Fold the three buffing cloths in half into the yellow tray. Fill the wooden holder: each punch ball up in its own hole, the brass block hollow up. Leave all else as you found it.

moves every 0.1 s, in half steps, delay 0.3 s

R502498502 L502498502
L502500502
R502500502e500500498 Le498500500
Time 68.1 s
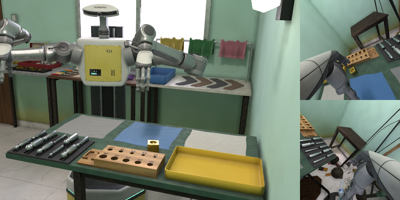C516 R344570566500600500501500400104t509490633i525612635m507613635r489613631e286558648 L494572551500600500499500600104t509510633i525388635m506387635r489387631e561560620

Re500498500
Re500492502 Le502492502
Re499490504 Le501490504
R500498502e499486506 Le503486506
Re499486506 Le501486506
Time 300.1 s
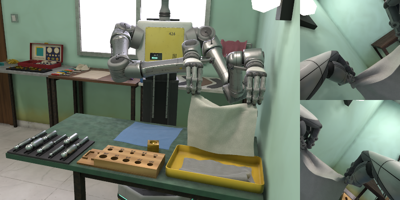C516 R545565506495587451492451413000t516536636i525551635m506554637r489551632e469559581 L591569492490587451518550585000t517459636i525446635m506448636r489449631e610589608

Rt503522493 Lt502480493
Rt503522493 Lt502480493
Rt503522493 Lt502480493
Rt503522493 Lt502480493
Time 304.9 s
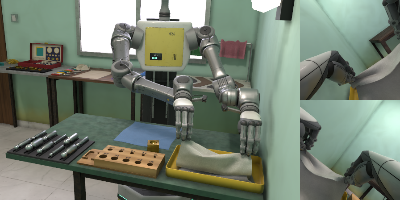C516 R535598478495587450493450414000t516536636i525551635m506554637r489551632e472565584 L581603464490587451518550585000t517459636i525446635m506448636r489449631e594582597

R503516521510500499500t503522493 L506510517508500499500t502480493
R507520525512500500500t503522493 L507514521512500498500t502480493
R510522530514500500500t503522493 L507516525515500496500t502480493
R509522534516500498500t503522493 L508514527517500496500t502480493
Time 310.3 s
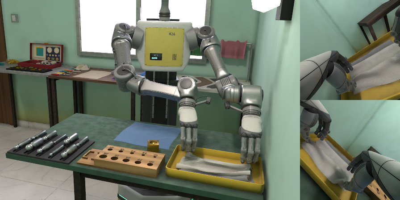C516 R542615499499599486491486401035t514525634i525577636m507577635r489577631e475571587 L587615480497599487520514597035t514475634i525423635m506423635r489423631e598582597

L501482510
R499494506
hold
R498498502
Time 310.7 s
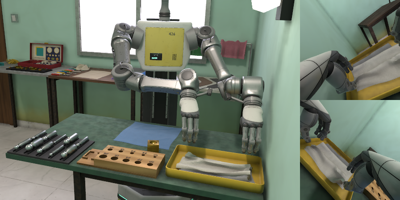C516 R544608503499599486491486401035t514525634i525577636m507577635r489577631e473570586 L589608484497599487520514597035t514475634i525423635m506423635r489423631e601583599

R498500500t500497500i500503500m500503501r500503500 Lt500498500i500502500m500503500r500503500
R499502496 L498500500t501496500i500505500m500505500r500505500
R499506490502500500500i500502500m500502500r500502500 L497506494502500498500r500504500
R500512484504500501500 L493514489504500499500t500497500i500502500m500500499
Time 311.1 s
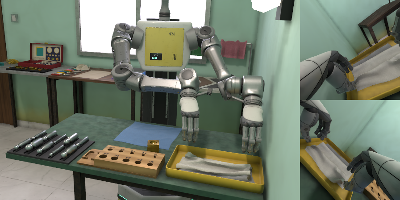C516 R543608503499599486491486401035t514525634i525577636m507577635r489577631e473569586 L589608484497599487520513597035t514475634i525423635m506423635r489423631e602583599

R501518478504500499500 L492518485506500499500t500502500m500501500
R501522478504500499500 L494524487508500497500t500502500m500499500
R501526480 L494526487506500497500t500497499i500503499m500502500
R501528482502500500500 L495530489506500499500t501490498i499506498m500503499
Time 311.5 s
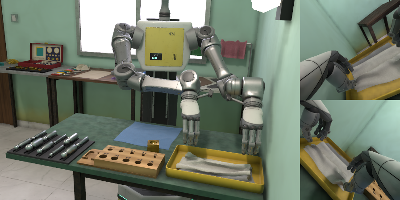C516 R544610500499599488491488401040t514522634i525579636m507579635r489580631e475569586 L588610482497599488521512597027t515471634i525428635m506428635r489428631e600581598

R498532484504500499500 L495530491506500499500t501486497i499508498m500504499
R500532488 L495532493506500499500t500490498
R497532492502500498500 L496532497505500497500t499506502i501495502m500498501
R498530498 L496528499t498510503
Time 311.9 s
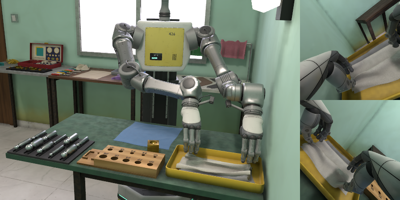C516 R544617495499600491491491401040t514522634i525579636m507579635r489580631e481567586 L588617479498600495521505598020t516466633i524432634m506429634r489428631e597576594

R498524502 L497522504
R499516504 L497514504
R497510504 L497508504
R497504504 L497502504
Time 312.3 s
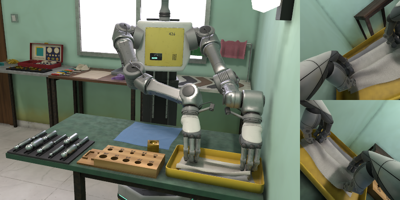C516 R544624493500600494491494401041t514522634i525579636m507579635r489580631e486568588 L587624478500600498521502598023t515468634i525429635m506429635r489428631e594573591

hold
Lt500501500
hold
Rt499497500i500502500m500503500r500502500 L497500504t499504500i500498500m500497500r500498500
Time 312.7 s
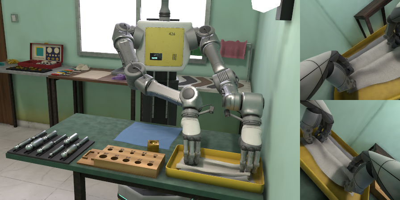C516 R545626493500600493491493401040t514523634i525579636m507579635r489580631e487568589 L587625478500600497521503598025t515470634i525428636m506428635r489428631e593573591

R496500499t499493500i500506500m500506500r500506500 L498500502t499508500i500494500m500493500r500494500
R496500497t498488500i500509500m500509500r500509500 L496500499t498513500i500491500m500488501r500491500
R497498495t497484499i500511500m500510500r500511500 L496500497t497517500i500489500m500484500r500489500
R497498495500500500500t498485499 L496498497t498515500m500486500
R498498498t498489499m500504500 L498498500t498512500i500495500m500489500
R498498498500500500500t500499500 L498498500t499506499i500497500
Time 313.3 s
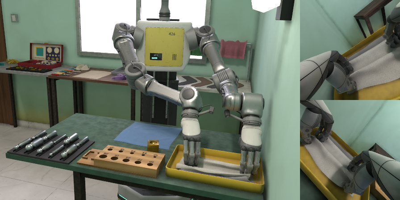C516 R545626493500600493492493401051t513518634i525584636m507585635r489585632e488568589 L587625477500600497521503598036t514475634i525423636m506423635r489422631e592572590

R498498498t500504501i500499500m500499500r500498500 L496498499t500498500i500499500m500494500
R496496497500500500500t501512501i500495500m500497500r500494500 L496496497t501488500i500504500m500501501r500504500
R496498497t501516500i499492500m500496500e517484496 L496496497t502483499i499508499m500504500
R496498497t501515500i499493500m500496500r500495500e515484496 Lt501482498i499509499m500507500
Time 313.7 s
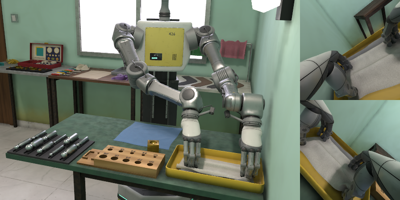C516 R545626491500600494492494401072t511503633i525592636m507592635r489593632e489567589 L587626476500600497521503598062t512491634i525415636m507410635r489415631e591570589

R494498499500500500500t500510499i500495499m500495499r500494500 Lt501488499i499507499m500506500r500502500
Rt500504500i500496500m500494500r500492500 L497498506t500495500i500504500r500503500
Rt499501500i500496500m500494500r500492500 Lt499500501m500503500r500505500
Rr500494500 Lm500503500r500505500
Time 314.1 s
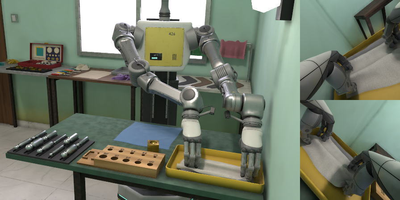C516 R545626490499600494492494401056t513515634i524586636m507588635r489587632e491565588 L587626474500600497521503598046t514478633i525420635m507411635r489418631e589566587

Ri500498500m500497500r500496500 Lt499502500m500503500r500505500
Ri500498500m500497500r500497500 Lt499502500
Rr500497500 Lr500502500
Lt499502500
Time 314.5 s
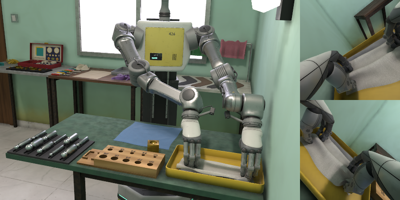C516 R544626490499600494492494401044t514521634i524581635m507581635r489578632e491565588 L586626474500600497521503598034t515471633i524425635m506416635r489423631e589566587

R497498506i500499500m500498500r500498500
hold
R497498506r500499500 Lt500501501
Ri501499500r500499500
Lt500501501
hold
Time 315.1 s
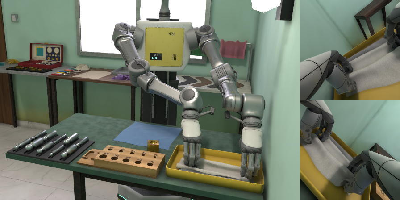C516 R544626490499600494492494401041t514521634i524578635m507577635r489573632e491565588 L586626474500600497521503598036t515474633i524425635m506418635r489426631e589566587

Rt500501500i500499500m500499500r500499500 Lr500501500
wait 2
R497496504 L497496508
R497494504m500499500 L497494508
R497492506i500499500 L499492506
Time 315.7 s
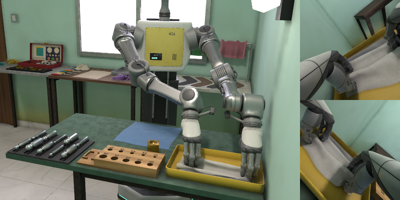C516 R544626490499600494492494401040t514521634i525577635m507577635r489572631e491565588 L586626474500600497521503598036t514474634i524425635m506418635r489427631e589566587

R497490506 L499490506
R497490506t500501500r500499500 L497488508
R497488506t500499500i500505500m500505500r500509500 L497486510
R497482508t499495500i500508500m500509500 L499480510
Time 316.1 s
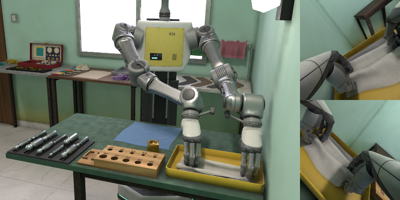C516 R544625490499600494492494401039t514522634i525577635m507576635r489572631e490565588 L587625474500600498521502598037t514475634i524425635m506419635r489427631e589566587

R499474510t499492500i500511500m500512500r500515500 L499472510t499504500i501494501r500492500
R500464514t498489500i500511500m500512500r500514500 L500464514t499508500i501491501m500497501r500490500
R501458518i500508500r500511500 L501456520i500491501r500490500
R503452525 L504450527i500495500m500497500r500494500
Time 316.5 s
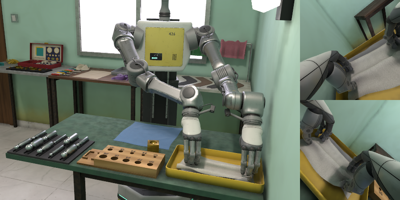C516 R544623490499600494492494401043t514521634i525581636m507580635r489578632e489564587 L587623475500600497521503598037t514475634i524425635m506419635r489427631e591568588

R506448529r500502500 L506448531
R507448535 L507448533
R507454537e485490490 L509454538
R507466533 L507466535
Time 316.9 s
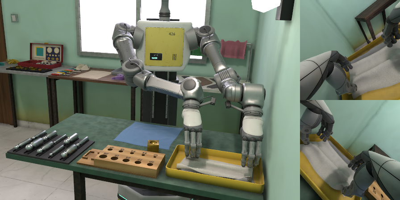C516 R545616493499600494491494401065t512510634i525591636m507592635r489592632e484564585 L587615478500600497521503598050t513482634i525416636m507416636r489416631e595572591

R506476527 L506476527
R504488517 L502488516
hold
hold
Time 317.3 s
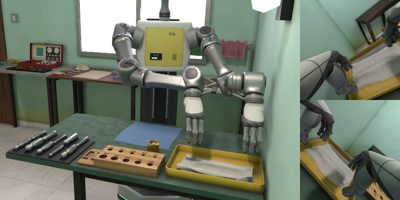C516 R547607500500600494492494401066t512510634i525592636m507592635r489592632e479563584 L589606485500600497521503598051t513483634i525415636m507415635r489415631e600578595

hold
R497496504
hold
R498492502 L500492502
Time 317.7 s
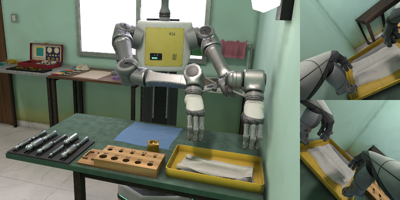C516 R548606502499600494492494401066t512510634i525592636m507592635r489592632e478563584 L590605486500600497521503598051t513483634i525415636m507415635r489415631e601579596

R498482502e506480499 L500480502e493478495
R498464502e506462499 L498462502e493460495
R497448504e506450499 L495446503e493448495
R497440506e506450499 L497440504e497444494
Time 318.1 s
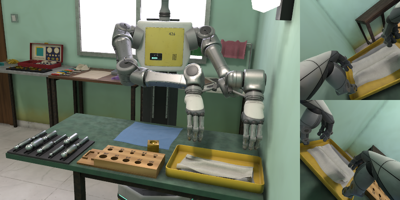C516 R548605502499600494492494401066t512510634i525592636m507592635r489592632e478563584 L590605486500600498521502598051t513483634i525415636m507415635r489415631e601578596

R497444504e506450499 L499444504e497446494
R498452502e508452501 L500452502e497448494
R498462502e508456501 L498460502e497452495
R498474502e508464503 L498472502e494458497
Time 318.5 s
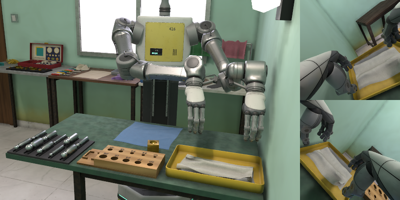C516 R548596502499600494492494401066t512510634i525592636m507592635r489592632e478554584 L590596486500600497521503598051t513483634i525415636m507415635r489415631e601570596

hold
hold
hold
hold
